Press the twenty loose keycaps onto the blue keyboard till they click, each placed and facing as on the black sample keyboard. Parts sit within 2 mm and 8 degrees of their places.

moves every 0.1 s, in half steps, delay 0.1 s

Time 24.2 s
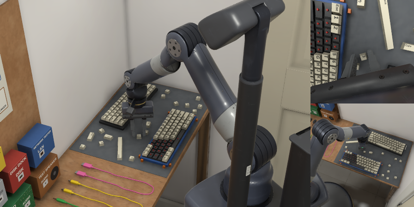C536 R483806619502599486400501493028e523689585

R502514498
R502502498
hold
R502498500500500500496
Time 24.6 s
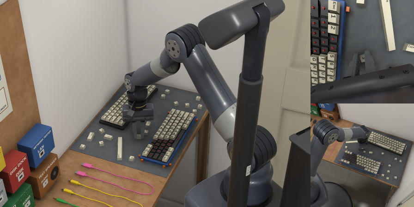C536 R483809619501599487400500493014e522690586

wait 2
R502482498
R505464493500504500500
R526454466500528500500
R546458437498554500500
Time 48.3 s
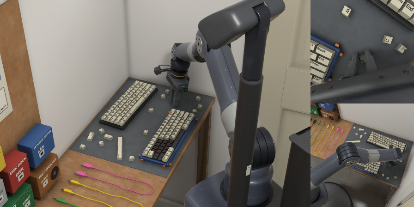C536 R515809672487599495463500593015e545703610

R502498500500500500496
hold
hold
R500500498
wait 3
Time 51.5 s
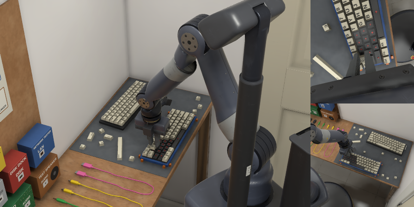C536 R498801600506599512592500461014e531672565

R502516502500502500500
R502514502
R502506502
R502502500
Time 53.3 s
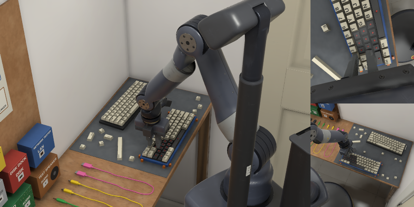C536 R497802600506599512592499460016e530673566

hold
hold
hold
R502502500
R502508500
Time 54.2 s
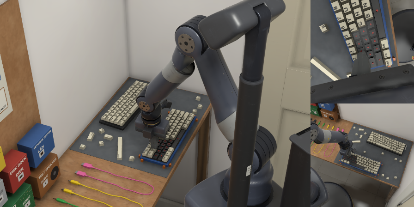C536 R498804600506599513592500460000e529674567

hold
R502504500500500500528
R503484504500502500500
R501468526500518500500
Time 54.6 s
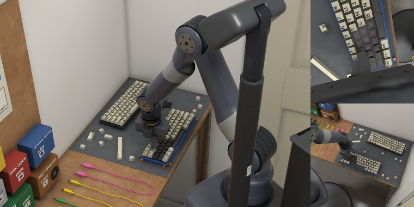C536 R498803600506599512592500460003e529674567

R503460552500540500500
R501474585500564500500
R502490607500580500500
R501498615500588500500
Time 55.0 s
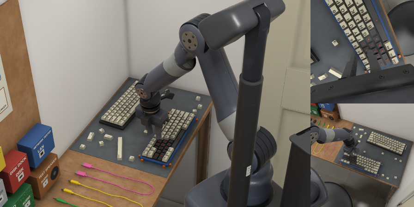C536 R498797611509599510577500436028e531674570

R500500619502592500500
R499504617502590500500
R499508613502588500500
R496518609502586500500
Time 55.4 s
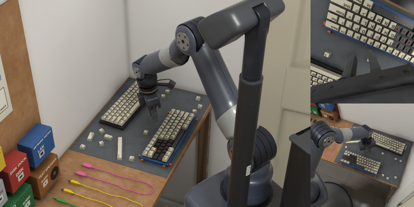C536 R497797636514599502519500402028e529685586

R495528602500580500500
R497532581500564502500
R497528555502544502500
R497518527502520500500
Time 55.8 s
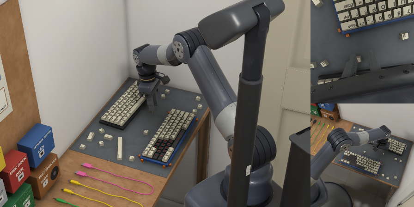C536 R496803658513599494462499407028e528702601

R499510508502506500500
hold
hold
hold
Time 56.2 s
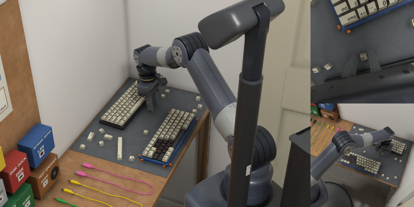C536 R495806661513599493453500412028e527706604

R502500498
R502502498
R502510498
R502516498
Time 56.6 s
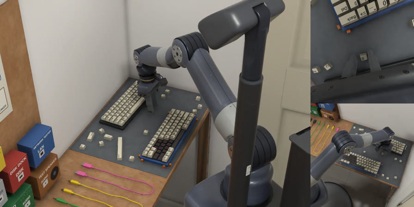C536 R495806661513599494454500411028e527706603

R502512498500502500484
hold
hold
hold
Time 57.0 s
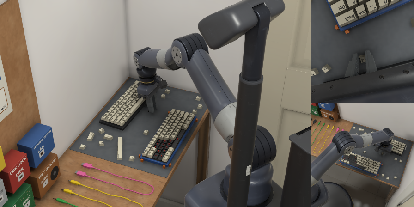C536 R495808661513599494453500412015e527707604

R502500500500500500496
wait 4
R502482500
R501464496500496500500
R503454475500480500500
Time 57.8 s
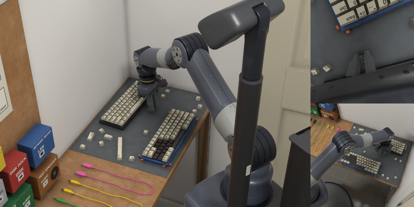C536 R495806661513599494453500412014e527707604

R506454451500460500500
R510460424500436500500
R511468402500418500500
R510478394500412500500
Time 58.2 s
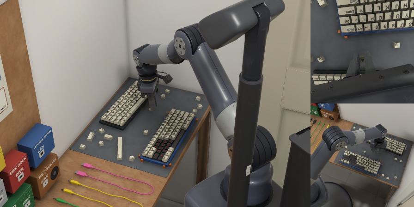C536 R497798649514599499488500401014e529694595

R510488392500410500500
R508496390500408498500
R508498390498410498500
R506500394498412500500
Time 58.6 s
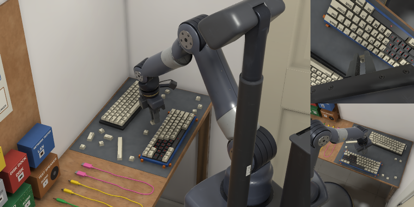C536 R498796625512599509554501416014e531679579

R505504402498418500500
R504514421498436500500
R503522449498460500500
R503520473500478500500
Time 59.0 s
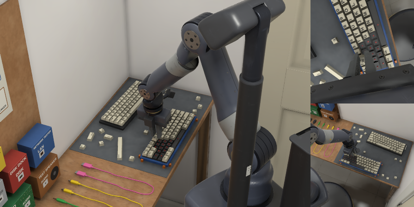C536 R499798606506599513590500455014e533672568

R501512492
R500506500
hold
hold
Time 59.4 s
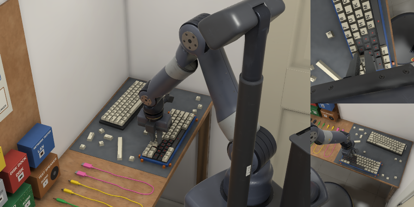C536 R499801604506599513592500461014e532672567

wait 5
R502508502
R502516502500502500500
R502514502
R502508500
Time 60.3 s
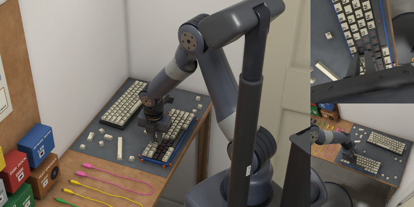C536 R499802605506599513592500460014e531673568

hold
R502500500500500500510
R502498500500500500507
hold
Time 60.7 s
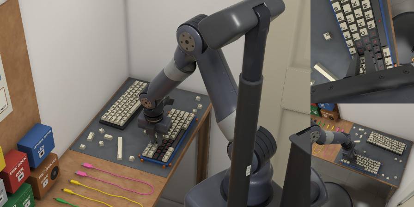C536 R500803605506599513592500460018e530674569

hold
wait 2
R502494500
R502490498
R502490498
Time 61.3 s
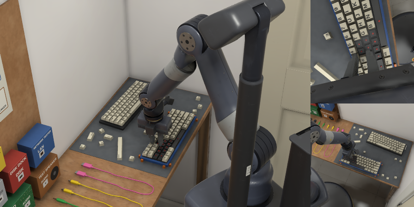C536 R500803605506599513592500460021e530674569

hold
hold
R502498500500500500479
hold
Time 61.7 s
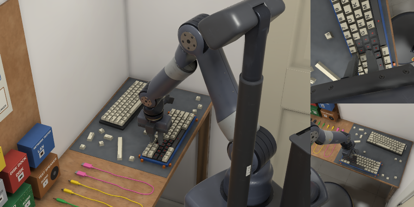C536 R500802605506599513592500460020e531673568

hold
hold
R500500500
R500506500
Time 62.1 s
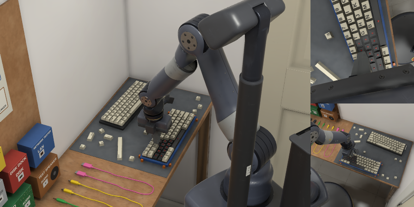C536 R500802605506599513592500460000e531673568

R502514500
R502522500
R502526500
R502528500
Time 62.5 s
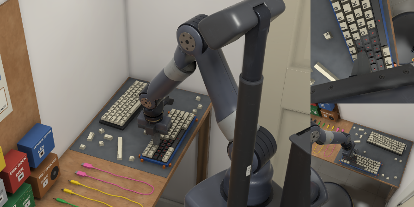C536 R499803605506599513592500460000e530674569

hold
hold
hold
R502504500500500498528
R499486508
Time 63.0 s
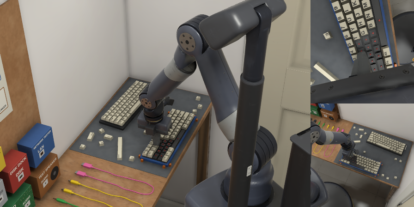C536 R499804605506599513592500460000e530674569

R481484555500496500500
R465488603500490502500
R460498620500488500500
R464500608500490500500
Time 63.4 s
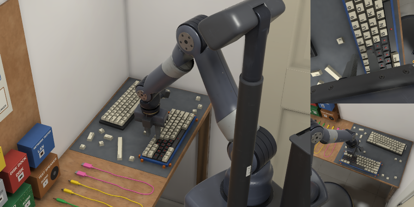C536 R495801616505599513593500463028e529677574

R478512561
R493524521
R502522500
R504512497
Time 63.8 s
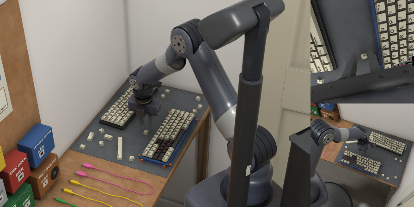C536 R490804631505599512595499467028e526684582

R502506500
hold
hold
R502498498
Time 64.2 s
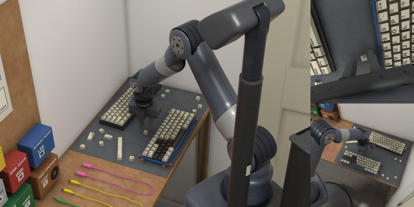C536 R490806630505599513595499467028e525685583

hold
hold
hold
R502498498
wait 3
R502510500
R502518500500498500484
R502512500
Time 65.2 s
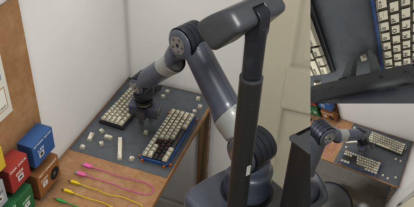C536 R490808630505599513595499467028e525686583

hold
hold
R502500498500500500496
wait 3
R502482500
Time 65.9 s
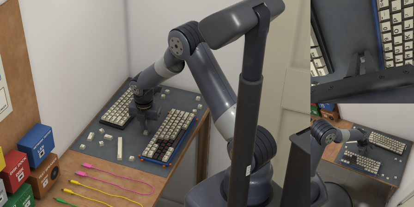C536 R490809630505599513595499468014e524686584

R502464500500498500500
R503454496500482502500
R505456489500460500500
R504462485500436500500
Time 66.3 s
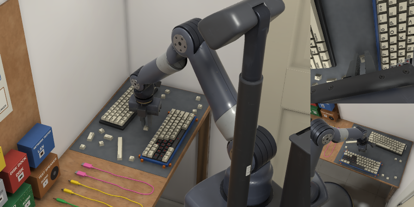C536 R490802630503599513597500477014e527683581

R505472479500418500500
R507484475500410500500
R504494473500408500500
R504498473500406500500
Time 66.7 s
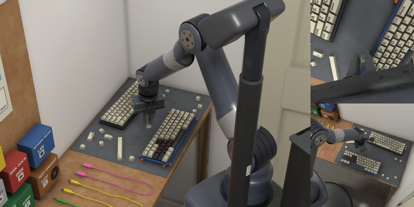C536 R491797625495599513593500538014e532677577

R506500473500408500500
R508500473500408500500
R510498470500408500500
R512498468500406500500
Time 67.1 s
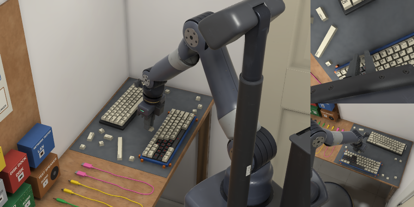C536 R492797619488599506547500588014e535675575

R512498468500406500500
R512500470500404500500
R512500470500408500500
R516500470500408500500
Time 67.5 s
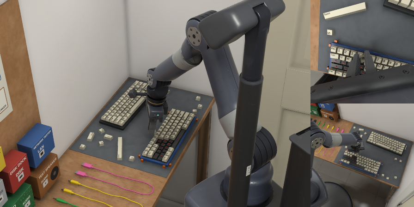C536 R494797612487599497479500598014e536674574

R518498469500408500500
R518498471500408500500
R517502474500416500500
R513510480500436500500
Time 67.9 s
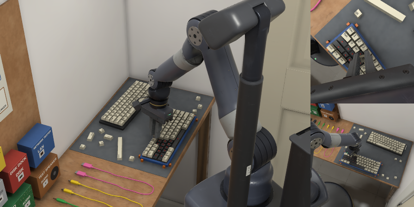C536 R498797606492599489422500563014e537673574

R511516489500456500500
R505514495500478500500
R502510498
R502506500
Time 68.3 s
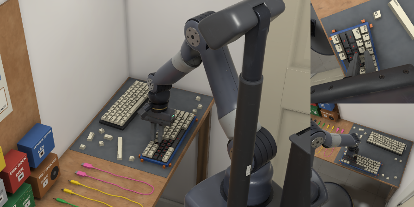C536 R499800604495599487408501539014e535674574

hold
R502498500
hold
R502500500
R500508500
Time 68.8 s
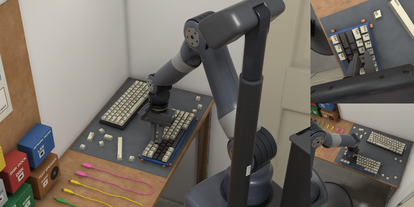C536 R499800604495599487408501539014e535674575

R500514500
R500512500500502500500
R502508500
hold
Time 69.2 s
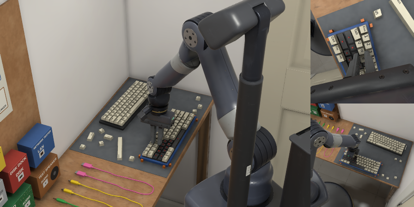C536 R499803604495599487408501540014e534676576

R502500500500500500510
R502500500500500500507
hold
hold
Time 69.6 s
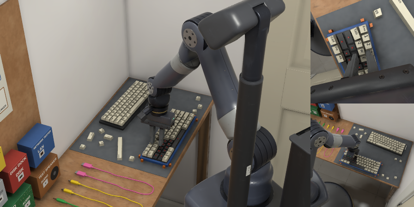C536 R499803604495599487408501540021e534676576

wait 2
R502492500
R502488500
R502490500
R502494500
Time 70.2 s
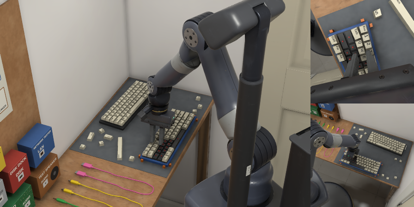C536 R499802604495599487408501540021e534675576

hold
hold
R502500500500500500479
hold
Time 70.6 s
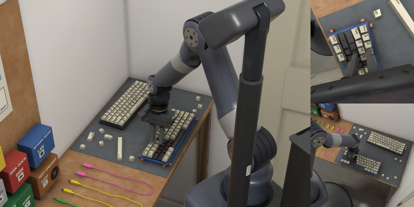C536 R499802604495599487408501540021e535675576

hold
hold
hold
R502506498
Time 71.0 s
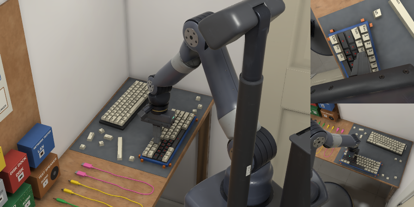C536 R499802604495599487408501540000e535675576

R502512498
R500520500
R500524500
R500526500
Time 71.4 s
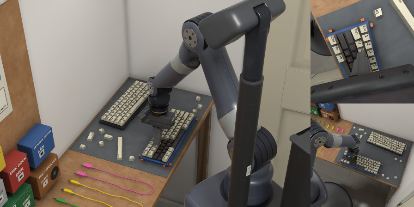C536 R499803604495599487408501540000e534676577

hold
hold
R500504500500500500528
R496484501
R479468509500504500500
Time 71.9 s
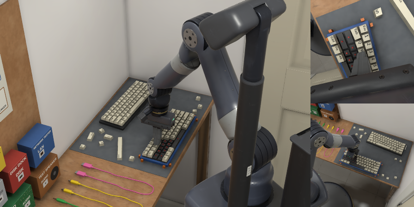C536 R499803604495599487408501540000e534676576

R456462520500510502500
R428474534500516502500
R407490541498520500500
R399498546500522500500
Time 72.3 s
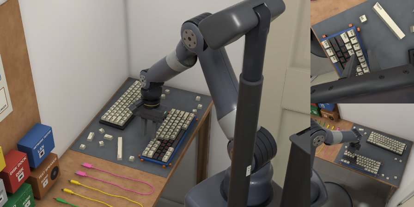C536 R490797608494599488412500547028e532676575

R397500546500524500500
R397502548500524502500
R399506546500522502500
R403518543500522502500
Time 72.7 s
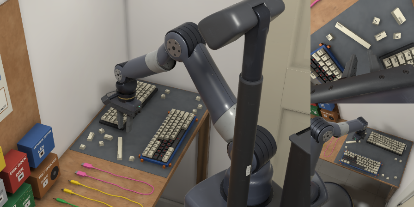C536 R467797618492599489421501561028e520687581

R409530540500520502500
R430532534500516502500
R453528522502512502500
R477518511
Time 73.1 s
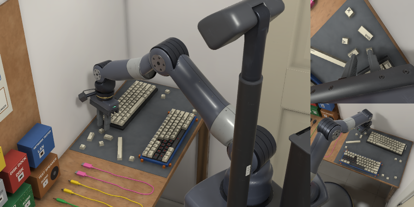C536 R448803627491599490430501572028e509703586

R494510503
R502504502
hold
hold
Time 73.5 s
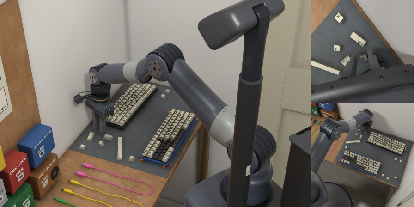C536 R444806628490599491432500574028e507707587

hold
hold
hold
R504498499
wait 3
R502508500
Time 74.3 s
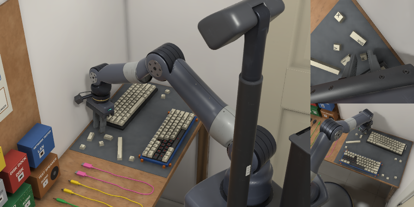C536 R445806628490599491432500574028e508707587

R502516502500500500484
R502512502
hold
hold
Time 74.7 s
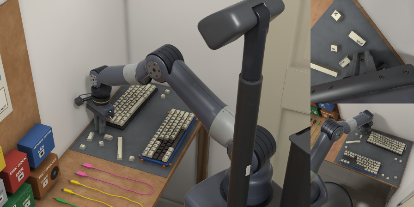C536 R445809629490599491432500574015e507709588

R502498498500500500496
hold
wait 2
R502480500
R504462499500504500500
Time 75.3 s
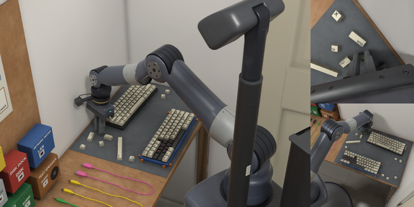C536 R445808628490599491432500574014e507708588

R514454496500520500500
R529456492498540500500
R545460490498564500500
R557468486500582500500
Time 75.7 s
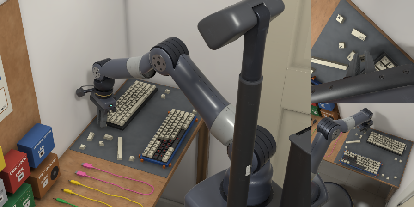C536 R449799628488599493450500586014e511701585

R564478483500590500500
R566488483500592500500
R569494485500594500500
R571498485500592500500
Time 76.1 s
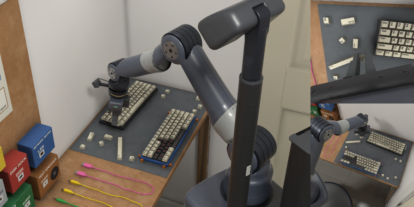C536 R462796624486599502515500599014e519687580

R572498482500594500500
R572498482498594500500
R572498480498592500500
R574500480500594500500
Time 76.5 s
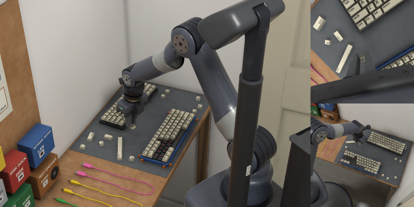C536 R477796621491599510575500566014e526679575

R574498480500592498500
R574498478498594500500
R572500478500590500500
R568504477500584500500
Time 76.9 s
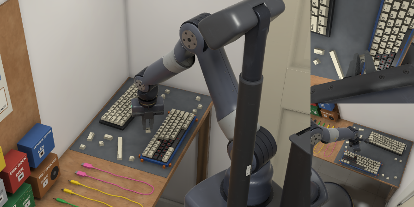C536 R493796617499599514600500503014e532674571

R552514481500566500500
R535520489500544500500
R517520494500522500500
R508512497
